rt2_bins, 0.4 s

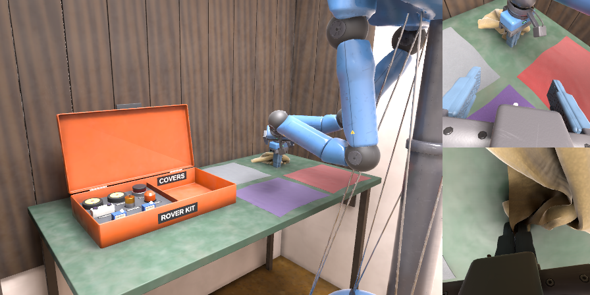R 589 -106 14, 7 0 -100, 0 -100 0, 6. L 425 78 191, 52 -67 -53, -79 -62 0, 94. Base. Camera -450 1118 492, 75 -62 -24, -63 -77 1

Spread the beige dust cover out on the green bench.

0 129 127 134 129 126 128 239 128 128 128 128 128 128 0 128 128 128
